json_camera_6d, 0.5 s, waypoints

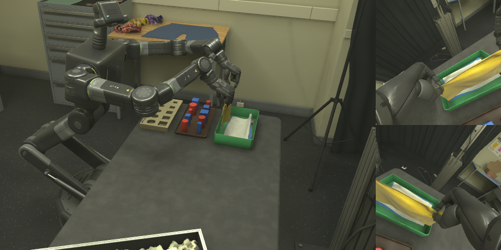R 173 -91 1613, 8 80 59, 96 9 -25, 0, tips 16 35 123, 17 49 123, 7 45 63, -10 43 56, -22 42 51. L 220 -187 1779, 1 92 39, -96 -9 25, 0, tips 16 -39 123, 17 -54 124, 7 -45 63, -10 -43 56, -22 -42 51. Base. Camera 932, 4 -86 -51
{"right": {"position": [0.173, -0.091, 1.613], "rotation": [0.255, -0.587, 0.768, 0.964, 0.091, -0.250], "gripper": 0.000, "thumb": [0.016, 0.035, 0.123], "index": [0.017, 0.049, 0.123], "middle": [0.007, 0.045, 0.063], "ring": [-0.010, 0.043, 0.056], "little": [-0.022, 0.042, 0.051]}, "left": {"position": [0.220, -0.187, 1.779], "rotation": [-0.264, 0.374, -0.889, -0.965, -0.093, 0.247], "gripper": 0.000, "thumb": [0.016, -0.039, 0.123], "index": [0.017, -0.054, 0.124], "middle": [0.007, -0.045, 0.063], "ring": [-0.010, -0.043, 0.056], "little": [-0.022, -0.042, 0.051]}, "base": [0.000, 0.000, 0.000]}

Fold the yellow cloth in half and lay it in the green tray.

{"right": {"position": [0.172, -0.088, 1.617], "rotation": [0.255, -0.588, 0.768, 0.964, 0.091, -0.250], "gripper": 0.000, "thumb": [0.017, 0.044, 0.120], "index": [0.018, 0.041, 0.120], "middle": [0.007, 0.045, 0.063], "ring": [-0.010, 0.043, 0.056], "little": [-0.022, 0.042, 0.051]}, "left": {"position": [0.219, -0.183, 1.782], "rotation": [-0.264, 0.375, -0.889, -0.964, -0.093, 0.247], "gripper": 0.000, "thumb": [0.017, -0.049, 0.120], "index": [0.018, -0.044, 0.120], "middle": [0.006, -0.044, 0.064], "ring": [-0.011, -0.043, 0.055], "little": [-0.021, -0.042, 0.051]}, "base": [0.000, 0.001, 0.000]}
